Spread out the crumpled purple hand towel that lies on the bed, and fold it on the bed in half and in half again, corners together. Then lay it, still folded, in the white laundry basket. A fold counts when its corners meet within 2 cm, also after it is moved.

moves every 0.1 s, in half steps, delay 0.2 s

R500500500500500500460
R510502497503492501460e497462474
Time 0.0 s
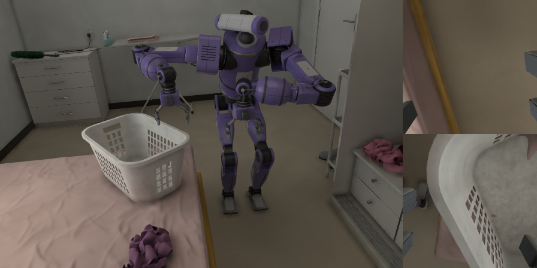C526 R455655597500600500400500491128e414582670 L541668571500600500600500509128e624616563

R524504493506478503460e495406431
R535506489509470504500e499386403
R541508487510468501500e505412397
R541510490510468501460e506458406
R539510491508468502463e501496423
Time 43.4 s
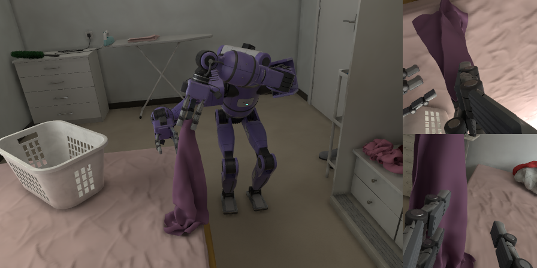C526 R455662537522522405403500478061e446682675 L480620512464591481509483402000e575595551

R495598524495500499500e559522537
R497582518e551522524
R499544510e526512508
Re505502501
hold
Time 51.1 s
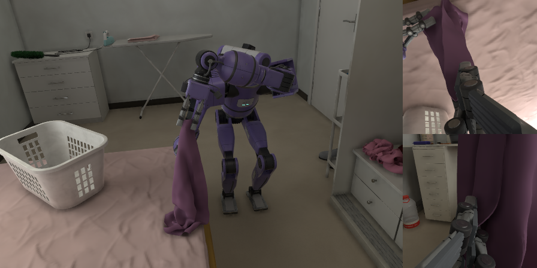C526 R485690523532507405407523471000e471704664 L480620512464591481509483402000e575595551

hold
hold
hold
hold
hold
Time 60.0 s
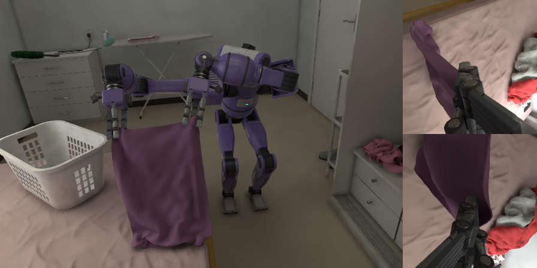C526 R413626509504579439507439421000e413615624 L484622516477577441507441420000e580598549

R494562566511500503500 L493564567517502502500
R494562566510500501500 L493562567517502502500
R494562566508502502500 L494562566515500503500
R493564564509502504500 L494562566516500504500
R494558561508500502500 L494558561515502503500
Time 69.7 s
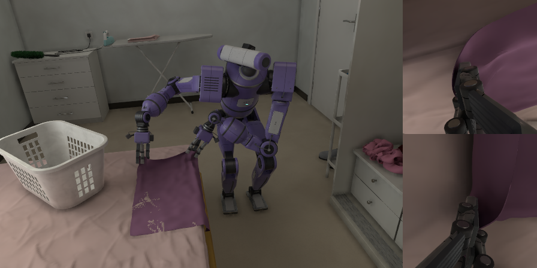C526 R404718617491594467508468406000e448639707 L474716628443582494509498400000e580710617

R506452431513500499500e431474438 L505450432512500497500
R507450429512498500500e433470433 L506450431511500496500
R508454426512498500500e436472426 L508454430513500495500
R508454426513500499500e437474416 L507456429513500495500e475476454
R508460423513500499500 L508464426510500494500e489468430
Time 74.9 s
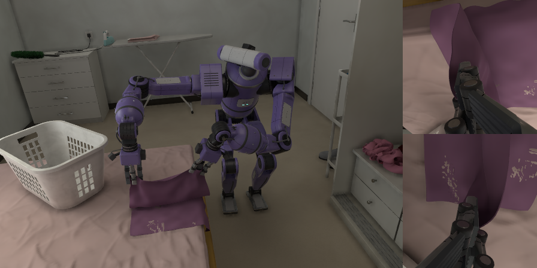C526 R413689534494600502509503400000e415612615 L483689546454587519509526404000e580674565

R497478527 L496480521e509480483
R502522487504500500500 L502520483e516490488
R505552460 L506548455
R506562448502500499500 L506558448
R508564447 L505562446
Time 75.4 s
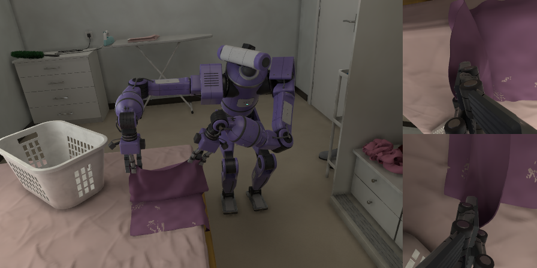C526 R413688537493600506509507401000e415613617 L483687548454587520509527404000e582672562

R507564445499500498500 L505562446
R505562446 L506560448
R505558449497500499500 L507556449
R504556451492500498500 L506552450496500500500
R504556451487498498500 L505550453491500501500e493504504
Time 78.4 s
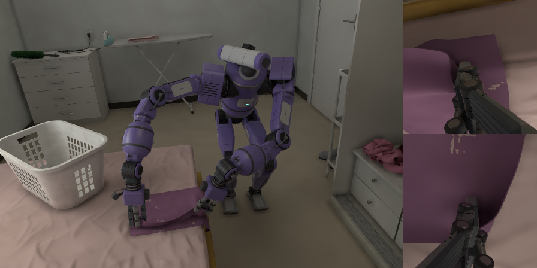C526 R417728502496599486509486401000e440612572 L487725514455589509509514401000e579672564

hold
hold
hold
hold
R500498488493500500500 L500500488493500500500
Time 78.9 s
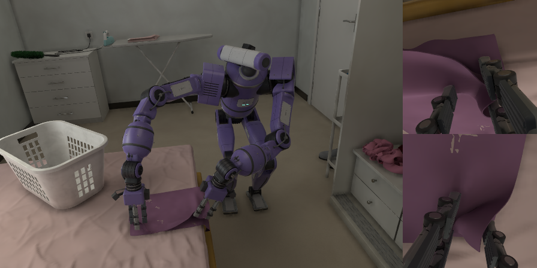C526 R417728502496599486509486401036e440612572 L487725514455589509509514401036e579672564

R502496471485500497500 L502498471480500498500
R504488463480500498500 L505488460474500499500
R504476463481502499500 L507478461472502500500
R507458468486504499500 L512464465473506502500
R507444477492504498500 L516452472475510505500
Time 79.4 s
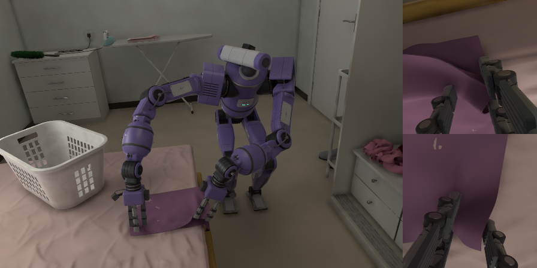C526 R417726496497597475508475403036e439612574 L488724507456590496508500400036e581672563

R509442492494506497500 L522454482477514511500
R510448508496510498500 L529468497478518513500
R509456523499514498500 L537484511479520515500
R508464533500516500500 L543496521478520518500
R509468539502518499500 L547504528479520519500
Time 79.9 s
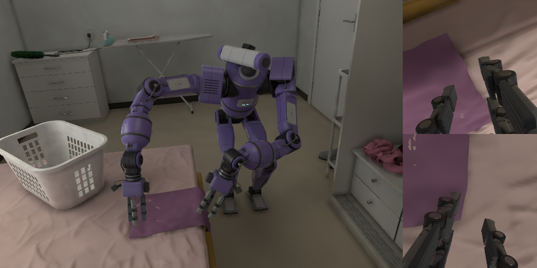C526 R420712494497595469501469405036e434602581 L494713503447583482497477403036e596676563

R510468541502518499500e471482549 L547504528479520519500
R508470542502516499500e463500559 L547504528478522518500
R508470542501516497500e445538581 L547504528480522517500
R512472540501516497500e434586594 L545504529480520517500
R511470538500518500500e449598583 L545504529478520518500
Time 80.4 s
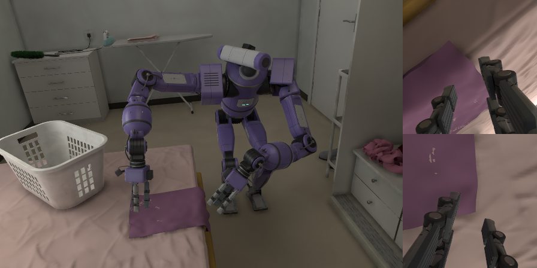C526 R422703505492595470486469406036e423601597 L506713510430568478484455412036e618686574

R509476527500514500500 L534504522485516514500
L516500507
hold
hold
L500502500500500500500
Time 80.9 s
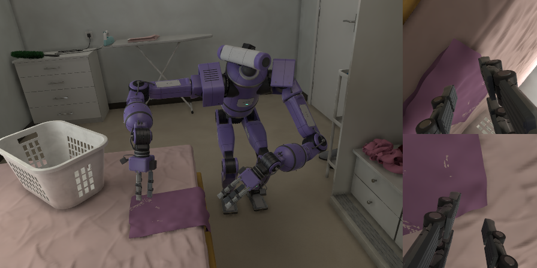C526 R424697512490595471476469408036e416615609 L515714516421557479479442421036e629689581

L500500500
Le508490490
Le523466472
Le535442456
L500500500e535430452
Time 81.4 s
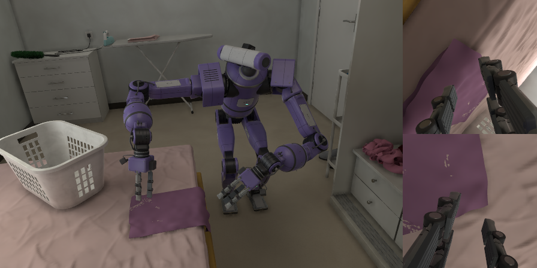C526 R424698512490595471476469408036e416615609 L514714516421557479479442421036e631686579

Le527426452
Le521426453
Le515424454
R498500501 Le508424458
Le502424460
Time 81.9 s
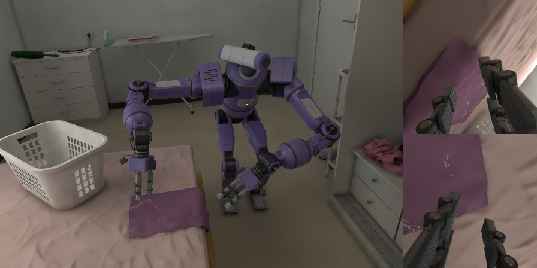C526 R424698512490595471476469408036e416616609 L514714516421557478480442421036e638667566

Le496424461
Le490426464
Le486430469
Le482436473
L500500500e481444476
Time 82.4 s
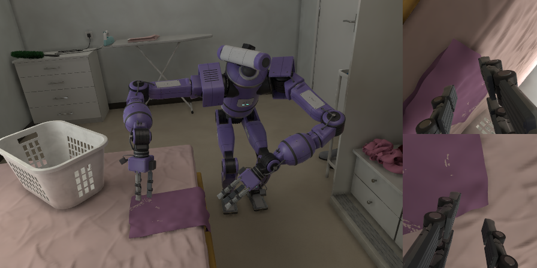C526 R424698512490595471476469408036e416616609 L514714515421557478480442421036e637647556

Le482454481
Le485464486
Le487470489
hold
Le491482493
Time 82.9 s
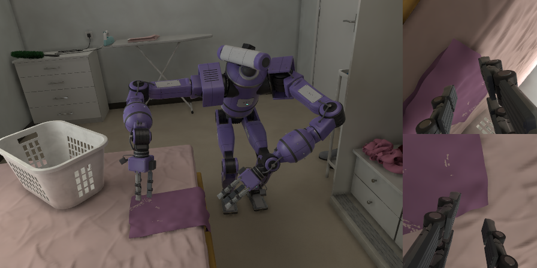C526 R424697512490595471476469408036e416616609 L515714515421557478480442421036e632636552

hold
Le493486495
hold
Re497518502
Re494538510
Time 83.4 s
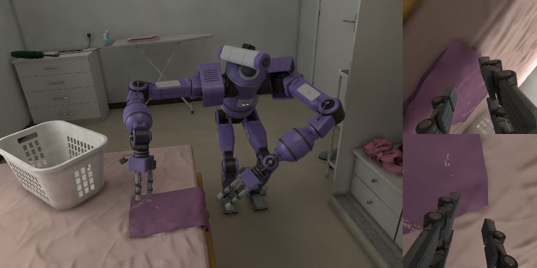C526 R424697512490595471476469408036e416616610 L514714515421557479479442421036e631633551

Re496552509 L500500500
Re497558511
Re500554507
Re501552506
R504502502500502500540e504560507 L500504500500500500534
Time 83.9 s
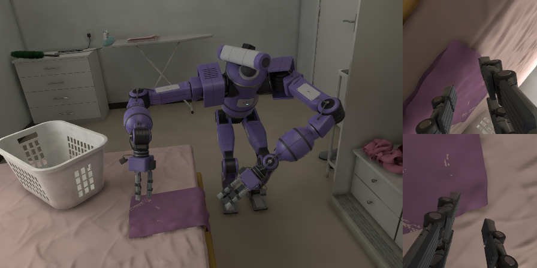C526 R424697512490595471476469408036e415629612 L514714515421557478479442421036e631632551

R528502516503514501540e504536502 L501502497495504503500
R558504536506528499540e502510499 L499508498488510507500
R573506545508536498540 L501514497486512508500
R574508547508538498527 L501514497484512509500
R574508547510538497500 L501512497484512509500
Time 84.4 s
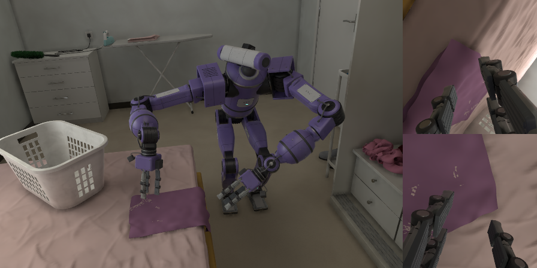C526 R434698518486596476460473413072e416637613 L514716515418553480477436427044e632637552

R573508545509536495500 L501512497484512509500
R568510546504534500500 L498514497484512509500
R567512547501534506500 L496516498484510509500e505548516
R563514544495530515500 L496516498484508509500e505552520
R557516543491528519500 L498516497483506507500
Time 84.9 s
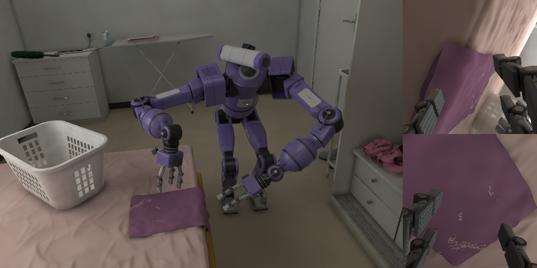C526 R453701531479597486433475430080e417637608 L514719514411543482475424440070e634648555

R555518542489528520500 L496516498483504507500
R555520542490528522500e527546447 L496518498482504508500
R556518541490526522500e535546438 L495520496482506508500
R555516539490526522500e542548434 L495518496483506507500
R548516535492522518500e541514427 L495512499485504506500
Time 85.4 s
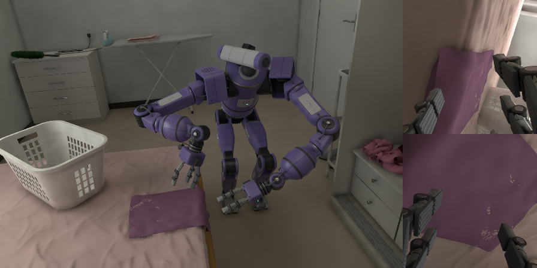C526 R469705542455588485425454453080e424646595 L513724513408533481478414454070e634661561

R538514529494518513500e536472423 L497512499488502507500
R531512526494518513500e535450417 L497510499490502506500
R529514525495516512500e546450415 L496510498491502505500
R526514524495512515500e555454417 L495508496491502505500
R523514524496510516500e565462418 L493510500491502505500
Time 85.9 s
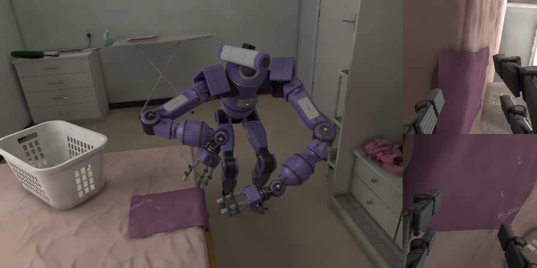C526 R479709550440579486427439470080e436642573 L512727513405526481482408465070e632669565

R526516524497510518500e579470417 L496510500490502503500
R530522527495510524500e606478408 L495512499488502507500
R532524530492508530500e633488406 L492512498486502508500
R530526531490506534500e649506418 L490516499486502508500
R531528533491506536500e654522438 L491514496486502508500
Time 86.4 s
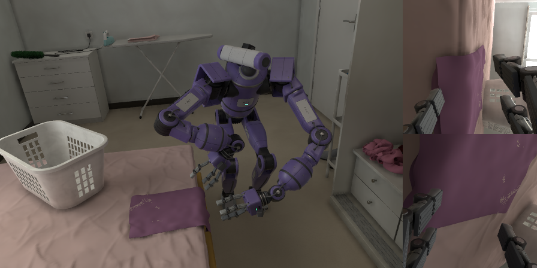C526 R487714557423563487440422481080e462635549 L510731513404518481487404476070e628676568

R533530532491508536500e647534458 L489516497486502508500
R531532528491506533500e637542478 L487516498486500508500
R522544522492504526500e616542492 L488522500488500507500
R515556514494504517500e599538502 L487526498490500506500
R509566507496504514500e579542512 L485528497491500505500
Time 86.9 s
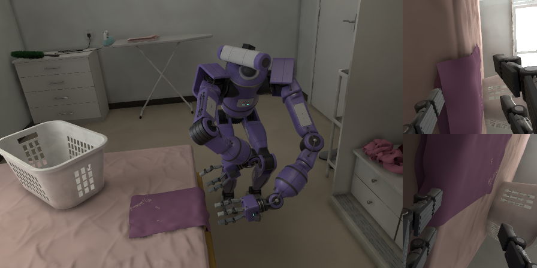C526 R494723564407534486467406492080e500644539 L507735512402509481494401488070e620685573

R504568502496502509500e551552519 L483530498491500505500
R496554500497500506500 L478524499492500502500
R484536500498500504500 L472518500
R476518498 L467508496
R470510497 L465504495500500500500
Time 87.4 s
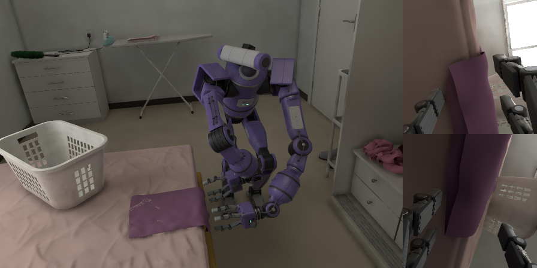C526 R494738565404524486477403497080e512656543 L502742512402504481497400496070e606689575

R468506498 L463502496
R471504498 L467502499
R482502497 L480500498
R493500500
hold
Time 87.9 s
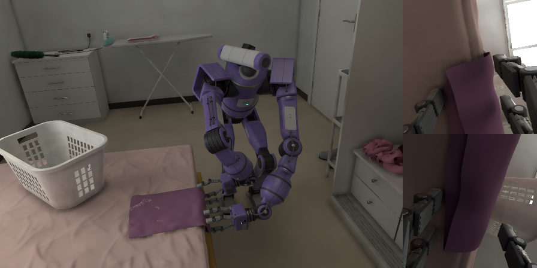C526 R487740564404524486476403497080e507656543 L494742511402504481497400496070e596689575

hold
hold
L500500500
hold
L502502499
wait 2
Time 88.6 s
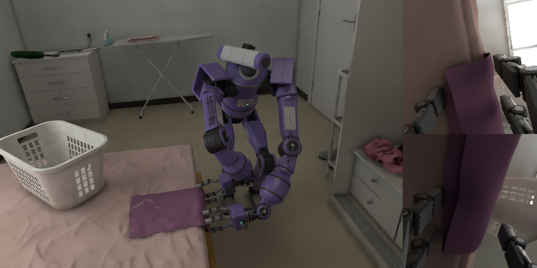C526 R486739564404524486476403497080e507656543 L494743511402504481497400496070e596689575

hold
hold
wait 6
R497500499 L497500499
R493500500 L493500500
R490500499 L488500500
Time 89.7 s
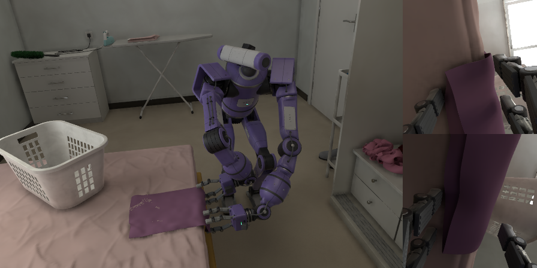C526 R486739564404524486476403497080e506656543 L494743511402504481497400496070e596689575

R490500499 L489502497
R500500500 L500500500
hold
hold
R500500500 L500500500
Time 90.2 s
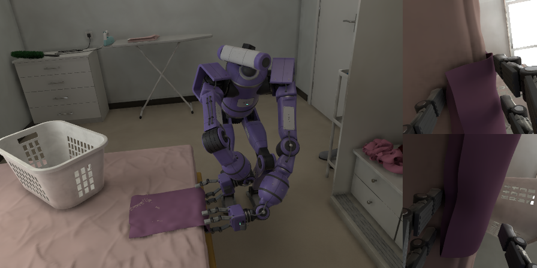C526 R485739564404525487476403497080e506656543 L493743511402504481497400495070e594689575

hold
hold
R501502502 L499504498
R502506503 L501508497
R500506504 L499508498
R499504503 L501510497
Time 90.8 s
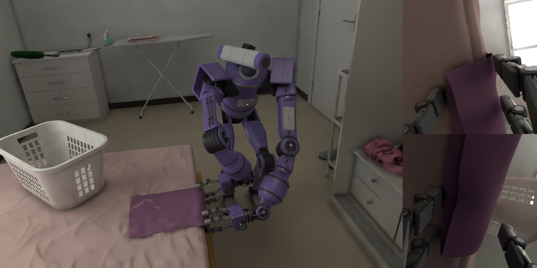C526 R485740565404524486476403497080e506656543 L492743510402504481497400496070e593689575

R498504501 L501510497
L501508497499498498497
R500496500 L501504497
R500490500 L501496497
R500488500 L501490497
